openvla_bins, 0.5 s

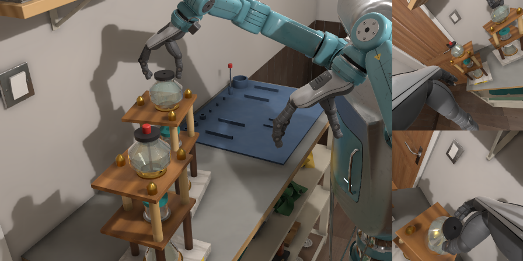R -86 -150 1245, 6 87 49, -98 -4 19, 64, tips 15 7 124, 24 86 126, 7 86 125. L 217 10 920, 6 87 50, 99 -9 4, 96, tips 15 12 123, 21 -106 124, 4 -106 125. Base. Camera 878, -6 -87 -50

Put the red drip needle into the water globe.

127 111 119 128 128 128 171 128 128 128 128 128 128 128 128 128 128 128 128 128 128 128 255 128 128 128 128 128 128 128 128 128 128 128 128
